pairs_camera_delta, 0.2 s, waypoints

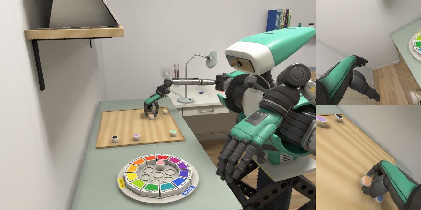R -41 61 1518, 2 95 31, -99 6 -13, 18, tips 15 23 125, 15 70 126, 6 43 74, -10 40 66, -22 40 59. L 192 138 568, 2 95 32, 91 -15 39, 96, tips 15 12 123, 21 -106 124, 4 -106 125, -13 -107 122, -28 -104 102. Base. Camera 570, -2 -95 -32

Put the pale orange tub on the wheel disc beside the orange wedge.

R: position x=+0 y=+0 z=+0 grip=-17 thumb thumb_x=+2 thumb_y=+18 thumb_z=-5 index index_x=+3 index_y=-19 index_z=-6 middle middle_x=+0 middle_y=+0 middle_z=-3 ring ring_x=+0 ring_y=+0 ring_z=-3 little little_x=+1 little_y=+0 little_z=-3 | L: position x=+0 y=+0 z=+0 rotation rx=+0.1 ry=+0.9 rz=+0.3 | base forward=+0 left=+0 turn_left=+0.1
